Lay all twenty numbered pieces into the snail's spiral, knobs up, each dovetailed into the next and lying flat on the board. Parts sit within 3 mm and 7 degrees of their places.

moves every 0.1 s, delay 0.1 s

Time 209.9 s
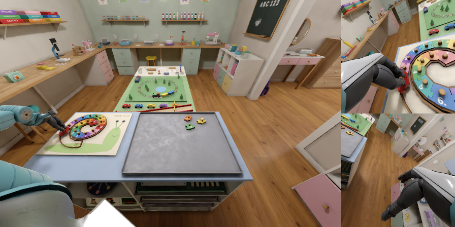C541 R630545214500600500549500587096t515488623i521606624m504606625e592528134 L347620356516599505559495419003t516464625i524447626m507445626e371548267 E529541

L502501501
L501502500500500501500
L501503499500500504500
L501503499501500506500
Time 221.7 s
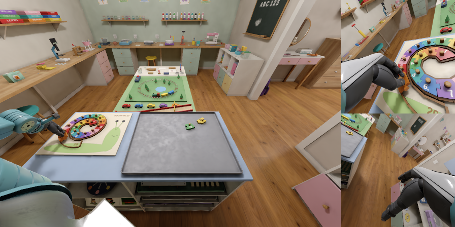C541 R629544214500600500549500587096t515488623i521606624m504606625e592528134 L353620346514598511575497434004t515464624i524445626m506444625e370547256 E529541

L500502500
L501504500499500503500
L502504499498500506500
L502502500498500506500
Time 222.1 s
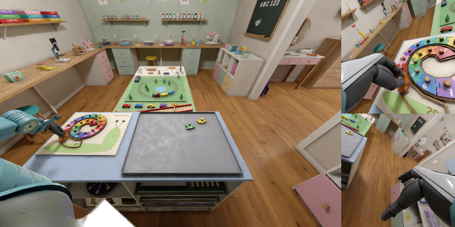C541 R629544214500600500549500587096t515488623i521606624m504606625e592528134 L354621346511599510575498434004t515464624i524445626m506444625e370547256 E529541

L500501499498500504500
L500501499497500503500
L501502500496500503500
L501502501496500504500
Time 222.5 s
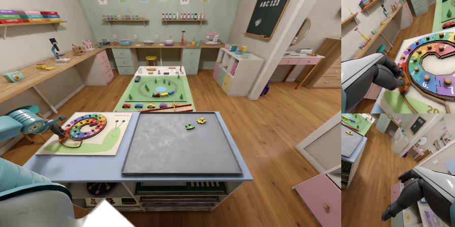C541 R629544214500600500549500587096t515488623i521606624m504606625e592528134 L354622346505600505575500434004t515464624i524445626m506444625e370547258 E529541

L501503501496500504500
L501504502496500503500
L501505502
L501504501499500501500
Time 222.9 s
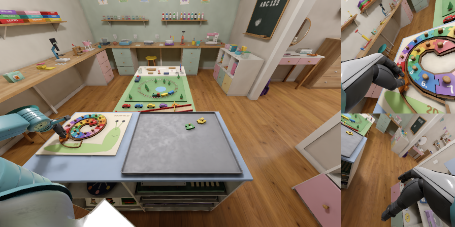C541 R629544214500600500549500587096t515488623i521606624m504606625e592528134 L354623346501600501575500434004t515464624i524445626m506444625e370546261 E529541

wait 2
Lt500495499m500503499
Lt500494498i500502499
L500501500t500497499i500501499m500502499
L500500500t500501500i499500500m500500499
Li500499500m500499500
L500499500t500502500i500498500m500498500
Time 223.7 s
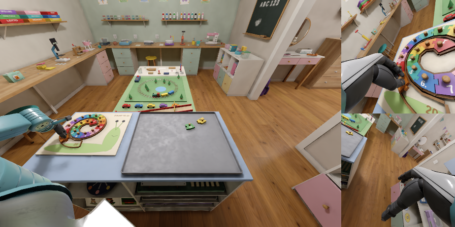C541 R629544214500600500549500587096t515488623i521606624m504606625e592528134 L354623346500600500575500434006t515464624i524444625m506443625e370546262 E529541

L500498500t500503500i500498500m500498500
L500497500t500503500i500497500m500497500
L501494500t500507500i500491500m500493500e500503496
L501489500
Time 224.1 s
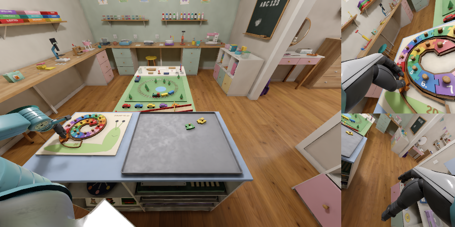C541 R629544214500600500549500587096t515488623i521606624m504606625e592528134 L354622346500600500575500434011t515467624i524442625m506440625e370546262 E529541

L509484502500502500500
L522481504500505500500m500498500
L539485507500508500500
L553493509500510500500
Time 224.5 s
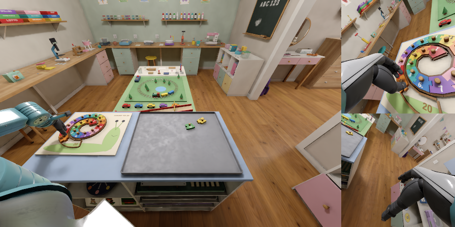C541 R629544214500600500549500587096t515488623i521606624m504606625e592528134 L360615347500600501572501430023t515472624i524434625m506435625e370545260 E529541

L562499510500512500500
L565500510500513500500e502502519
L566500511500513499500e504504525
L566500512500513499500
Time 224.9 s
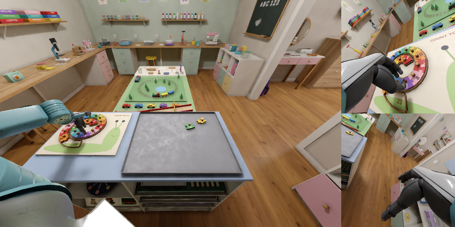C541 R629545214500600500549500587096t515488623i521606624m504606625e592528134 L386615352500600501559501419023t515472624i524434625m506434625e371545266 E529541

L566501511499514500500
L566500511499514500500
L566500510500513499500
L565500511500513499500
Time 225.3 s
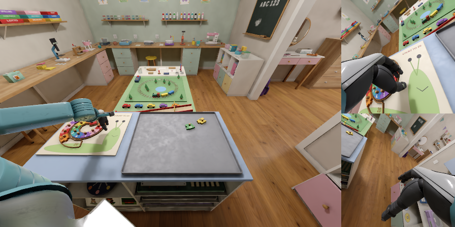C541 R629545214500600500549500587096t515488623i521606624m504606625e592528134 L417615357500600501540500408023t515472624i524434625m506434625e376545285 E529541

L565500511500513500500
L566500511500513500500
L566500510500513500500
L565500511500514499500e537495542
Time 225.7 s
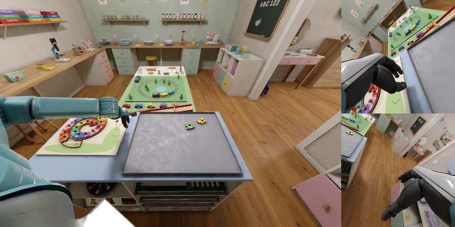C541 R629545214500600500549500587096t515488623i521606624m504606625e592528134 L444615361500600500522500402023t515472624i524434625m506434625e388544304 E529541

L565500511500514499500
L565499511500513500500
L566500510500513500500
L566500511500513500500
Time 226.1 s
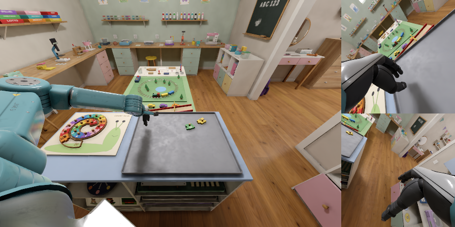C541 R629545214500600500549500587096t515488623i521606624m504606625e592528134 L472615366500600500503500400023t515472624i524434625m506434625e406543319 E529541

L566500511500513499500e551498525
L566500511500513499500
L565499511500514500500
L565499510501514500500
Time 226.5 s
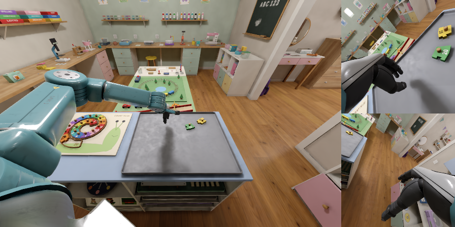C541 R629545214500600500549500587096t515488623i521606624m504606625e592528134 L496615370500600500486500401023t515472624i524434625m506434625e422542327 E529541

L565500510501513499500e554502508
L565500511500513499500
L565499512500513500500
L563500511501513500500
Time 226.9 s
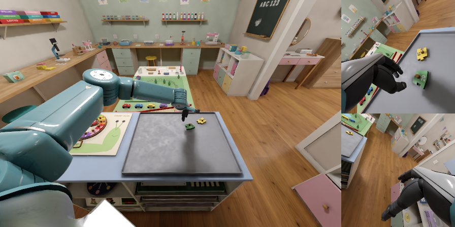C541 R629545214500600500549500587096t515488623i521606624m504606625e592528134 L526615375499600499465499406023t515472624i524434625m506434625e451545330 E529541

L557500509501512499500
L548500508501510499500
L536503507501507499500
L523508505501504499500
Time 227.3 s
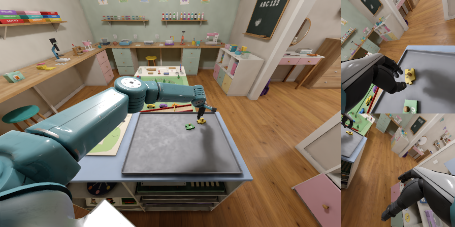C541 R629545214500600500549500587096t515488623i521606624m504606625e592528134 L545615378500600499453499412023t515472624i524434625m506434625e467548327 E529541

L510509503501502500500
L503505502
hold
hold
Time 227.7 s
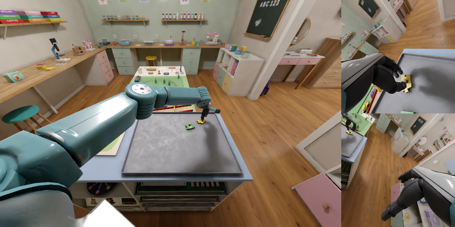C541 R629545214500600500549500587096t515488623i521606624m504606625e592528134 L550618379500600500450500413023t515472624i524434625m506434625e475552324 E529541

hold
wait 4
L500508501t500495500i500505500m500505500
L500515501
L500517500t500495500i500505500
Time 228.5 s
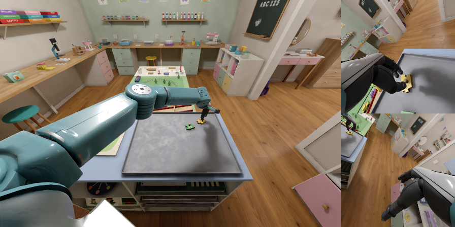C541 R630545214500600500549500587096t515488623i521606624m504606625e592528134 L550620379500600500451500413019t515470624i524436625m506436625e476554323 E529541

L500513500t500496500i500505500m500505500
L500508500t500496500i500505500m500505500
Lt500496500i500505500m500505500
Lt500496500i500506500m500505500
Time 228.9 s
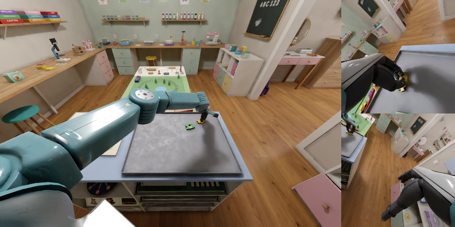C541 R629545214500600500549500587096t515488623i521606624m504606625e592528134 L550624379500600500451500413009t515466624i524442626m506442625e477556322 E529541

Lt500501500i500506500m500505500
Lt500498499i499502499m500501499
Lt501493497i499502498m500501498
Lt501491498
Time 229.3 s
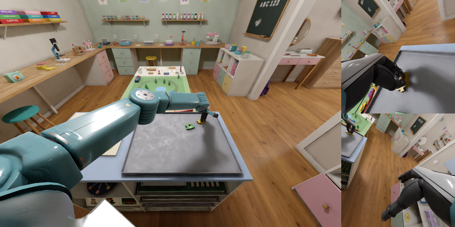C541 R629545214500600500549500587096t515488623i521606624m504606625e592528134 L550625379500600500451500413005t515466625i524446626m506446626e477556322 E529541

Li499503499m500502499
L500498500
L500491500m500503499e498491503
L497482499e493485507
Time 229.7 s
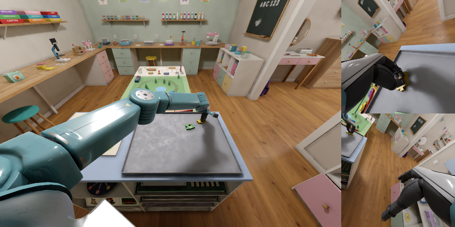C541 R629545214500600500549500587096t515488623i521606624m504606625e592528134 L550624379500600500451500413004t515463624i524444626m506444625e477556322 E529541

L486476497499496500500e478479511
L472475494498491499500
L456483492498485499500
L444492489499481499500
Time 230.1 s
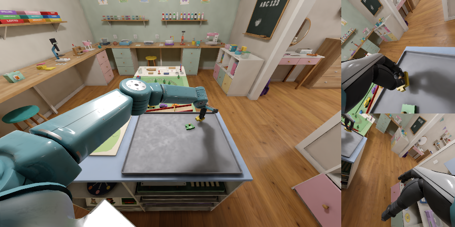C541 R630545214500600500549500587096t515488623i521606624m504606625e592528134 L542615377501600499458500409004t515463624i524444626m506444625e463546328 E529541

L437498487499480499500
L435499486498479499500e447490504
L435501486498479500500e451491500
L436501487498479500500e453494497
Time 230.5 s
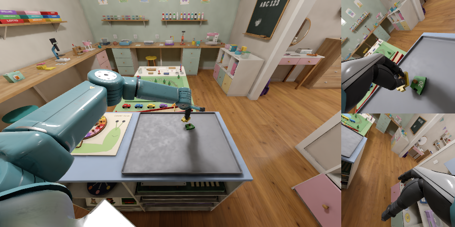C541 R630545214500600500549500587096t515488623i521606624m504606625e592528134 L517614372503600498486499401004t515463624i524444626m506445625e441542330 E529541

L435501487498479500500
L435500487499478499500
L435500486499478499500
L435501486499479499500
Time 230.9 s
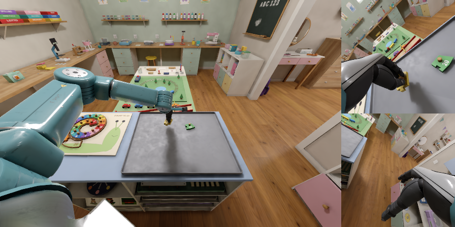C541 R629545214500600500549500587096t515488623i521606624m504606625e592528134 L490613366506600499516498401004t515463624i524444626m506445625e420542326 E529541

L435501486499479500500e455499480
L435501486499479500500e457498477
L435500486499478499500
L435501487499478499500
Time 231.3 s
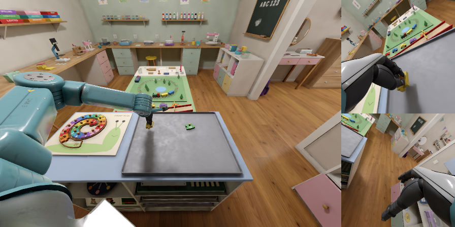C541 R629545214500600500549500587096t515488623i521606624m504606625e592528134 L463614360508600500544497411004t515463624i524444626m506445625e401542316 E529541

L436501486499479499500
L436500486499479499500
L436500486500479499500
L436500486500479499500
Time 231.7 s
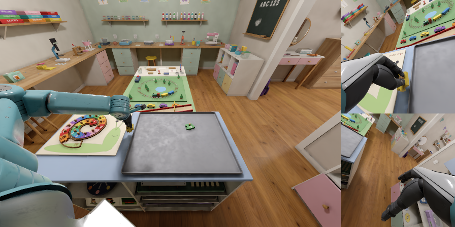C541 R629545214500600500549500587096t515488623i521606624m504606625e592528134 L437614355510599502570494428004t515463624i524444626m506445625e385544301 E529541

L437500486500479499500
L437500486500479500500
L436500486501479500500e480505460
L436500486501479499500e484506459
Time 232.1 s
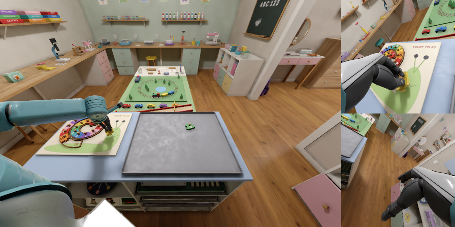C541 R629545214500600500549500587096t515488623i521606624m504606625e592528134 L410614349510599506588494452003t515463624i524444626m506445625e375545283 E529541

L437500486501479499500e487505461
L437501486501479499500e491504466
L439500487501480500500
L442500488501481500500
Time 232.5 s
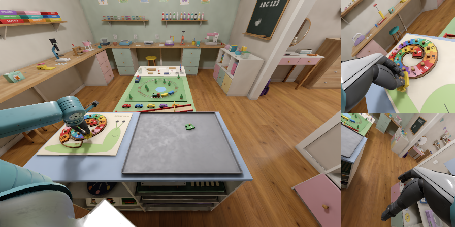C541 R629545214500600500549500587096t515488623i521606624m504606625e592528134 L384614343510599510598492481003t515463624i524444626m506445625e371547269 E529541

L451503489501484500500
L461507491501487500500
L475511494501492500500
L487512497501496500500
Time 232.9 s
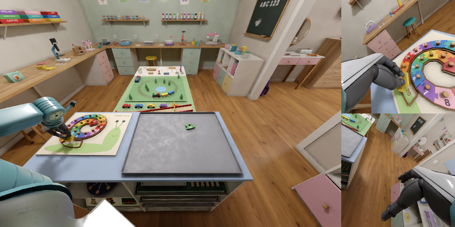C541 R629545214500600500549500587096t515488623i521606624m504606625e592528134 L365616339508599513600491502003t515463624i524444626m506445625e371547264 E529541

L495509499501498500500
hold
L500500500
hold
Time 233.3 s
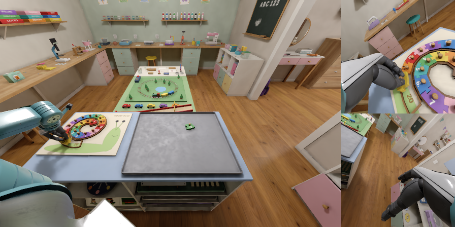C541 R629545214500600500549500587096t515488623i521606624m504606625e592528134 L363619339508599515599491505003t515463624i524444626m506445625e371547264 E529541

hold
L501502499501502502500
L502504499502504503500
L502505499
L501504500501502501500
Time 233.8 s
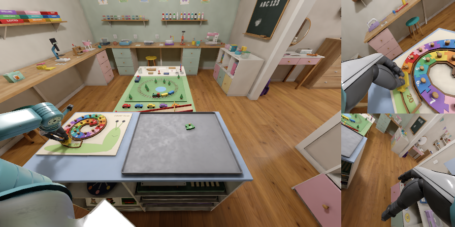C541 R629545214500600500549500587096t515488623i521606624m504606625e592528134 L363620338506598516600494501003t515463624i524444626m506445625e370547263 E529541

L499502501
L497501501500501500500
L498501501500502500500
L501500501500502500500
